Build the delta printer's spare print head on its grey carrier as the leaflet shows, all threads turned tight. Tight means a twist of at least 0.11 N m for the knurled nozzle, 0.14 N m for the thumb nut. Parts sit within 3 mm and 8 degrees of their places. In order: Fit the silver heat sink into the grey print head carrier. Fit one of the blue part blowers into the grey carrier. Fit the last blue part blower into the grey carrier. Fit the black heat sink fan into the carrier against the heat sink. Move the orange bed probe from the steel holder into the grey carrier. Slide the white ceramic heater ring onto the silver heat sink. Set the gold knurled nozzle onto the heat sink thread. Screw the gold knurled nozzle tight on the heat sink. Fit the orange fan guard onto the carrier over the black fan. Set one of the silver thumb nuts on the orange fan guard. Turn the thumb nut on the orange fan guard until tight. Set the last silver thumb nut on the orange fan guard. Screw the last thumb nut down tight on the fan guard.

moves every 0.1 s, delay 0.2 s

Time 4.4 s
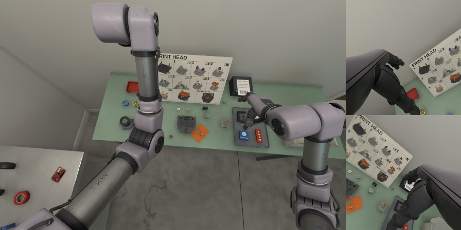C569 R570632302500600500508500600096t515488623i526605624m505606625r484606622l460602603e607630224 L474604350500600500492500400096t515512623i526395624m505394625r484394622l460398603e479613272 E504569

hold
R500497500 L500497500
R500490500e500491500 L500490500e500491500
R500482500e500482500 L500482500e500482500
R500477501e500478501 L500477500e500478500
R500476500e500477502 L500476500e500477501
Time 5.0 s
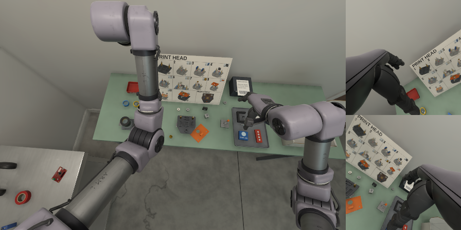C569 R570629302500600500508500600096t515488623i526605624m505606625r484606622l460602603e607627224 L474601350500600500492501400096t515512623i526395624m505394625r484394622l460398603e479610273 E504569

R500479500e500479500 L500478500e500479500
R500483500e500480497 L500483500e500481498
R500492500e499488496 L500492500e500490498
hold
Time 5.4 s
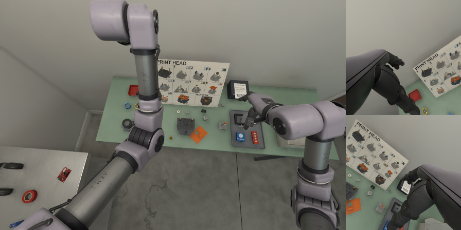C569 R570628301500600500508500600096t515488623i526605624m505606625r484606622l460602603e607627224 L474600348500600500492500400096t515512623i526395624m505394625r484394622l460398603e480610271 E504569

hold
hold
hold
hold
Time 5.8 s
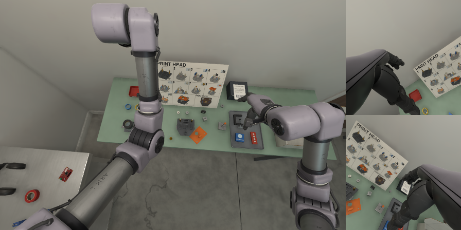C569 R571631305500600500508500600096t515488623i526605624m505606625r484606622l460602603e607629226 L474602352500600500492500400096t515512623i526395624m505394625r484394622l460398603e480612274 E504569

B502504506
B506511520
B511520536
B515529550
B517535560
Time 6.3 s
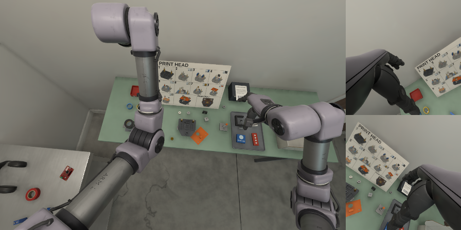C569 R563632307500600500505500600096t515488623i526605624m505606625r484606622l460602603e600630233 L466604352500600500495500400096t515512623i526395624m505394625r484394622l460398603e471613275 E504569

B519539567
B519539568
B519538565
B517534559
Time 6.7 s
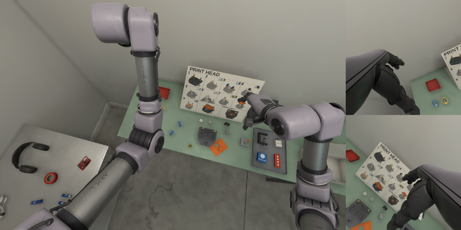C569 R561632309500600500503500600096t515488623i526605624m505606625r484606622l460602603e599630237 L462604351500600500498500400096t515512623i526395624m505394625r484394622l460398603e468614274 E504569

B514528549
B510520536
B506511520
hold
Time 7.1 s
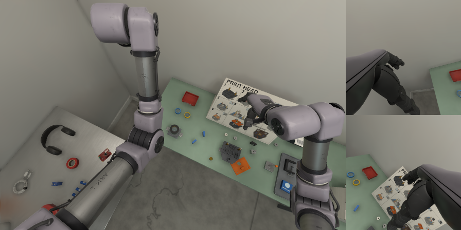C569 R562633308500600500505500600096t515488623i526605624m505606625r484606622l460602603e601631233 L465605353500600500495500400096t515512623i526395624m505394625r484394622l460398603e471614275 E504569

hold
hold
hold
hold
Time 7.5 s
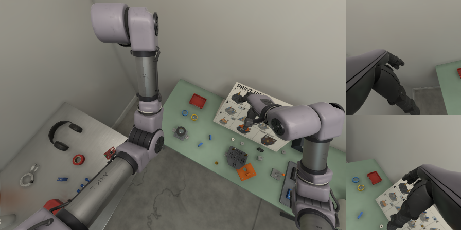C569 R570630302500600500508500600096t515488623i526605624m505606625r484606622l460602603e607628224 L473602349500600500492500400096t515512623i526395624m505394625r484394622l460398603e479612272 E504569

hold
E494500
E475500
E446499
E413499
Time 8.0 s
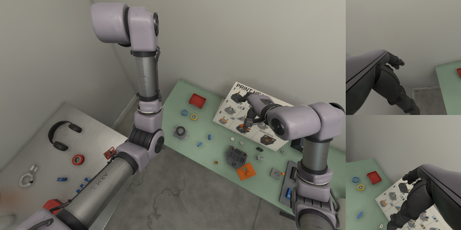C569 R567631303500600500507500600096t515488623i526605624m505606625r484606622l460602603e604630225 L470603349500600500493500400096t515512623i526395624m505394625r484394622l460398603e476613272 E504569

E383499
E361499
E351498
E352498
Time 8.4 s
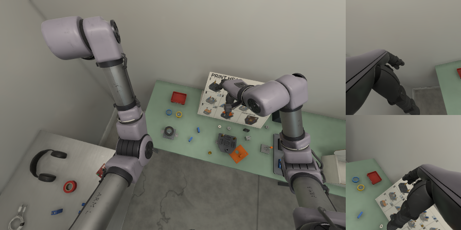C568 R552632320500600500483500599096t515488623i526605624m505606625r484606622l460602603e607630254 L447604342500600500517500401096t515512623i526395624m505394625r484394622l460398603e471613268 E482569

E364498
E387499
E419499
hold
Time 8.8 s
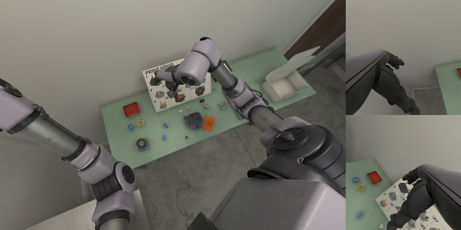C568 R497635331500600500429500570096t515488623i526605624m505606625r484606622l460602603e581633309 L399607287500600500572500430096t515512623i526395624m505394625r484394622l460398603e462616242 E446568

hold
hold
hold
hold
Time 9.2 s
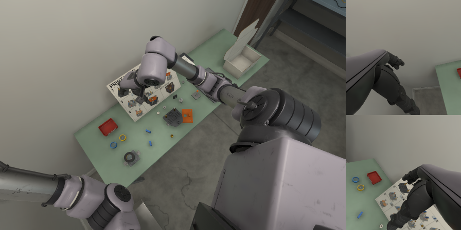C568 R462633326500600500410500543096t515488623i526605624m505606625r484606622l460602603e548631333 L384605252500600500591500458096t515512623i526395624m505394625r484394622l460398603e458614230 E434568

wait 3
Rr500497501
Rr502477499l503488505
Rr505443480l509458503
Rr504441455l513439479
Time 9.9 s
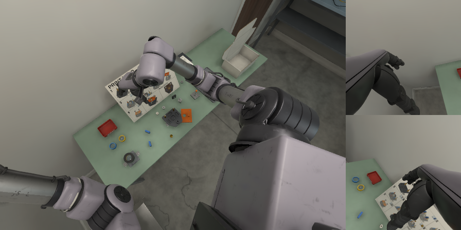C568 R461633326500600500409500541096t515488623i526605624m505606625r485599623l461599605e547631334 L383605251500600500591500459096t515512623i526395624m505394625r484394622l460398603e458614230 E434568

Rr502462450l509452455
Rl503479456
hold
Rr500500495
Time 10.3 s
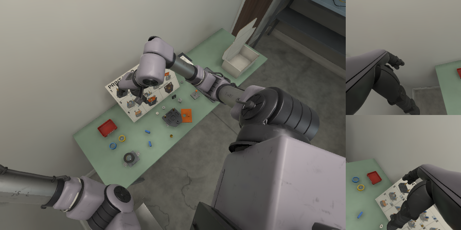C568 R461633326500600500409500541096t515488623i526605624m505606625r489539572l473537568e547631334 L383605251500600500591500459096t515512623i526395624m505394625r484394622l460398603e458614230 E434568

Rr500501496l500500497
R500500498499500500500
R499501494496500501500l500500499
R498502489493500503500
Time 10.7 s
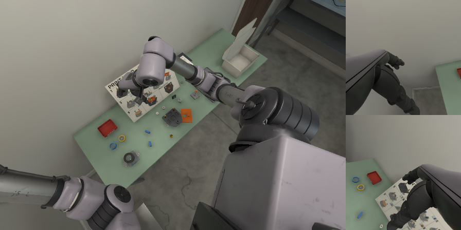C568 R461633325500600499409500541096t515488623i526605624m505606625r489540566l473537560e547631334 L383605251500600500591500459096t515512623i526395624m505394625r484394622l460398603e458614230 E434568

R498503485489500504500
R498503480485500504500
R498501475481500505500
R498498470476501506500
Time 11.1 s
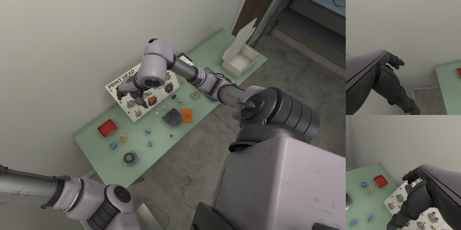C568 R460634318495599484409502541096t515488623i526605624m505606625r489540566l473537559e549632333 L384605251500600500591500459096t515512623i526395624m505394625r484394622l460398603e458614230 E434568

R499495468471503505500
R500491467467505504500
R501485466463506504500
R502479470459508502500
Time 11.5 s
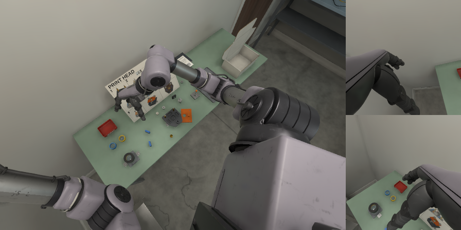C568 R459631303486583446410512542096t515488623i526605624m505606625r489540566l473537559e554632332 L383605251500600500591500459096t515512623i526395624m505394625r484394622l460398603e458614230 E434568

R502472476453510499500
R502467485450512497500
R500463496446514494500
R498462509442516491500
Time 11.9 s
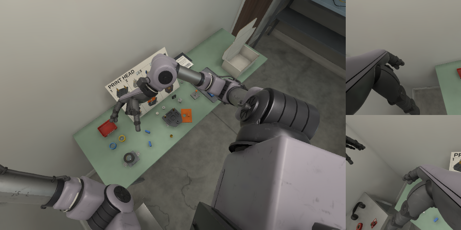C568 R459617291474532409416540538096t515488623i526605624m505606625r489540566l473537559e563633331 L383605251500600500591500459096t515512623i526395624m505394625r484394622l460398603e458614230 E434568

R495465525440517488500
R493472541437518485500
R492482555435519484500
R493496567434520482500
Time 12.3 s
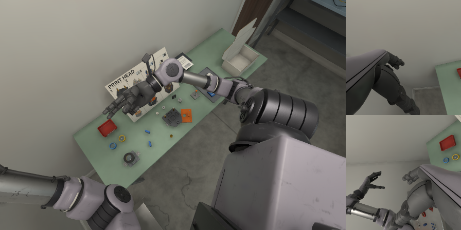C568 R456599301450459424433574504096t515488623i526605624m505606625r489540566l473537559e572631329 L383605251500600500591500459096t515512623i526395624m505394625r484394622l460398603e458614230 E434568

R495512574435520481500
R499529578435522481500
R505546578436523481500
R513561573437524482500
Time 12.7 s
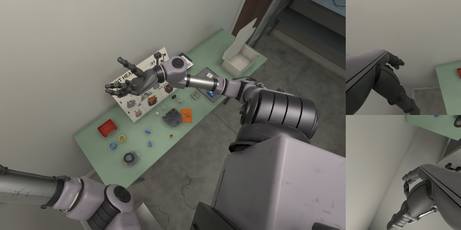C568 R453602336422438503446566448096t515488623i526605624m505606625r489540566l473537559e581629327 L383605251500600500591500459096t515512623i526395624m505394625r484394622l460398603e458614230 E434568

R522572566439525482500
R530579555441526483500
R536580543446526484500
R542581531449526484500
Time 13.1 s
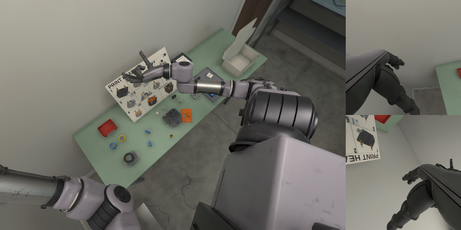C568 R462634367426494567434521428096t515488623i526605624m505606625r489540566l473537559e589626325 L384605251500600500591500459096t515512623i526395624m505394625r484394622l460398603e458614230 E434568

R547578521454526485500
R548572511458526486500
R547563503463524487500
R543552497469521488500
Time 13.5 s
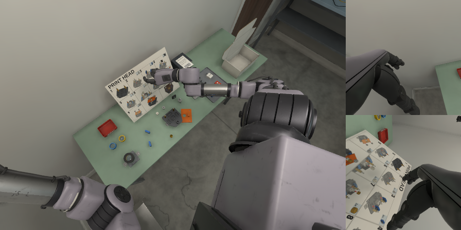C568 R483671377460559570411493455096t515488623i526605624m505606625r489540566l473537559e595623324 L383605251500600500591500459096t515512623i526395624m505394625r484394622l460398603e458614230 E434568

R539543494473519489500
R534534492478516491500
R529527492482514492500
R522520493487510494500
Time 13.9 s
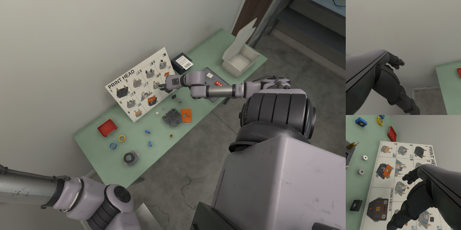C568 R502691373488588546401495485096t515488623i526605624m505606625r489540566l473537559e599620324 L383605251500600500591500459096t515512623i526395624m505394625r484394622l460398603e458614230 E434568

R514512495492507496500
R507505497496504498500
R502502499
hold
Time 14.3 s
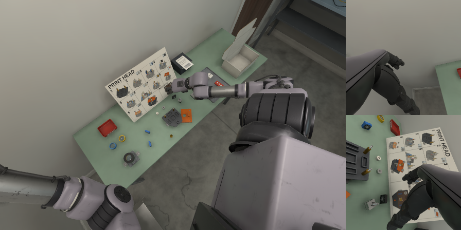C568 R509698370499594534400499497096t515488623i526605624m505606625r489540566l473537559e600619323 L383605251500600500591500459096t515512623i526395624m505394625r484394622l460398603e458614230 E434568

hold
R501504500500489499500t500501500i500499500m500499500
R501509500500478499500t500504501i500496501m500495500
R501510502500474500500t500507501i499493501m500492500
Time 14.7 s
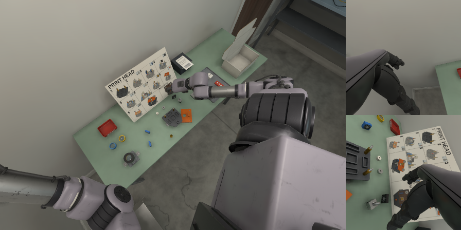C568 R509699370497594534400500491096t515488623i526605625m505606625r489540566l473537559e600618325 L383605251500600500591500459096t515512623i526395624m505394625r484394622l460398603e458614230 E434568

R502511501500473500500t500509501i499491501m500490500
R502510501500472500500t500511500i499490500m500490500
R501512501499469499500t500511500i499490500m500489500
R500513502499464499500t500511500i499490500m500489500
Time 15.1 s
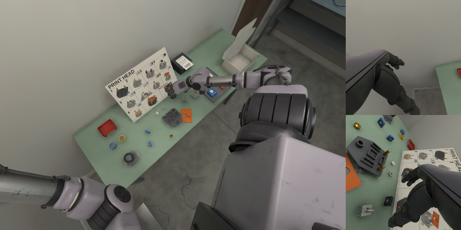C568 R510704371484594531412501452081t515498624i525594626m505595625r489540566l473537559e595614333 L384605251500600500591500459096t515512623i526395624m505394625r484394622l460398603e458614230 E434568

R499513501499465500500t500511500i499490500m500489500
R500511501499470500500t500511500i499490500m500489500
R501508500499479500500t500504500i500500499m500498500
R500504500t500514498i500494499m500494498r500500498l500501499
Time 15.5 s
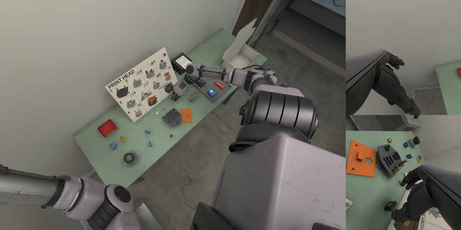C568 R509709371471594519446501416054t515512624i524581626m505581625r489540566l473537559e582622334 L383605251500600500591500459096t515512623i526395624m505394625r484394622l460398603e458614230 E434568

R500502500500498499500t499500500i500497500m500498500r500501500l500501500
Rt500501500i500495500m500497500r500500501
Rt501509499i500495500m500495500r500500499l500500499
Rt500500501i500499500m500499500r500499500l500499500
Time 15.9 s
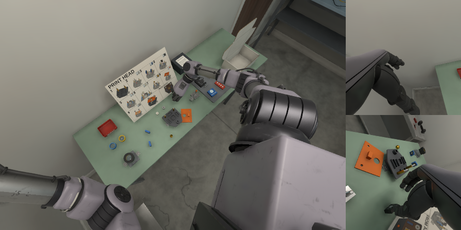C568 R509710371470594517453500412045t515517624i523577625m505577625r489540566l473538559e579624334 L383605251500600500591500459096t515512623i526395624m505394625r484394622l460398603e458614230 E434568

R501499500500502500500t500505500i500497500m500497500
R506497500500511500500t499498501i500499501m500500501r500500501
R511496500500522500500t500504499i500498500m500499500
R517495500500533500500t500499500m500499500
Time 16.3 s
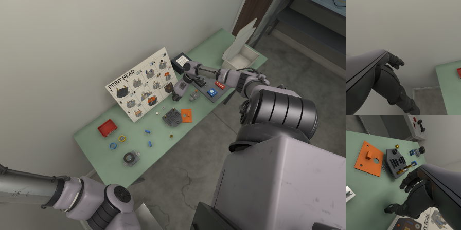C568 R510710371471594519447501415037t515522624i523574625m505574625r489540566l473537559e582622334 L383605251500600500591500459096t515512623i526395624m505394625r484394622l460398603e458614230 E434568

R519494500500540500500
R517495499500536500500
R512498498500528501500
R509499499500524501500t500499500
